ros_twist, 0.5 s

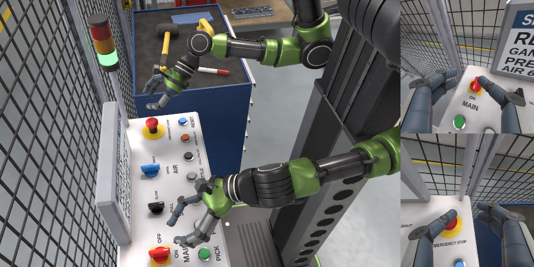R 430 -225 1071, 73 -19 -65, -4 -97 24, 36, tips 0 -27 145, 12 26 146, -12 26 146. L 387 240 1083, 81 34 -47, 29 -94 -18, 36, tips 0 27 146, 12 -26 146, -12 -26 146. Camera 375 541 1734, -9 -66 -75, -99 15 -1

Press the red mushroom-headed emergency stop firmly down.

right_twist: {linear: {x: -0.024, y: 0.055, z: -0.022}, angular: {x: 0.35, y: -0.12, z: -0.18}}
right_gripper: {position: 0.037}
right_thumb: {thumb_x: 0.000, thumb_y: 0.000, thumb_z: 0.000}
right_index: {index_x: 0.000, index_y: 0.000, index_z: 0.000}
right_middle: {middle_x: 0.000, middle_y: 0.000, middle_z: 0.000}
left_twist: {linear: {x: 0.009, y: -0.008, z: -0.056}, angular: {x: -0.34, y: 0.12, z: 0.11}}
left_gripper: {position: 0.037}
left_thumb: {thumb_x: 0.000, thumb_y: 0.000, thumb_z: 0.000}
left_index: {index_x: 0.000, index_y: 0.000, index_z: 0.000}
left_middle: {middle_x: 0.000, middle_y: 0.000, middle_z: 0.000}
